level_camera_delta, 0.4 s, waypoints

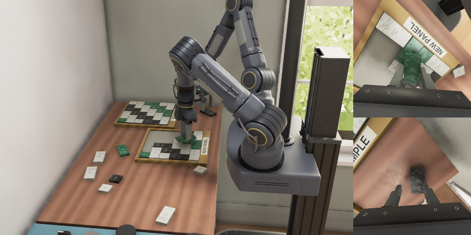R 135 817 1768, 0 100 -1, 74 1 67, 52. L 25 798 1440, -1 100 -10, 44 -8 -89, 39. Base. Camera 864, -1 44 90, 100 2 0

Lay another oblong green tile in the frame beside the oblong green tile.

R510507515501503500500 L492511562497559494492 B500500500
